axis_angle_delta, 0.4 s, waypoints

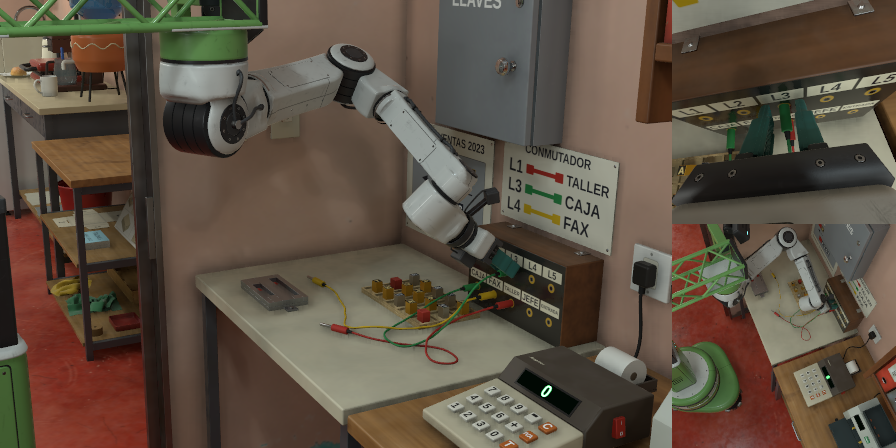R 864 -167 121, 79 -9 -61, -11 -99 0, 30. Base. Camera -307 -1335 664, 54 80 -27, 83 -56 0

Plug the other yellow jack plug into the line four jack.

position: -1.8 0.8 2.3; rotation: -0.16 0.02 0.99 1.8; gripper: 3.3
base: 0.0 0.0 0.0
